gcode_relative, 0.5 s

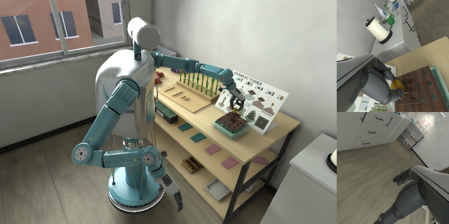R 323 -502 58, -1 -1 -100, 82 -58 0, 96, tips 15 -12 123, 21 106 124, 4 106 125. L 652 105 162, 0 0 -100, -95 31 0, 11, tips 15 -28 124, 16 -64 125, 6 -44 64. Base. Camera 372 -1024 879, -10 81 -57, 99 14 2

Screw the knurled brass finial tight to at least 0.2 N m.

T2 G91 G1 X0.2 Y-1.7 Z-0.1 A0.0 B0.1 C-44.0 S0.0
T2 M100 (middle) 0.0 -0.5 -1.0
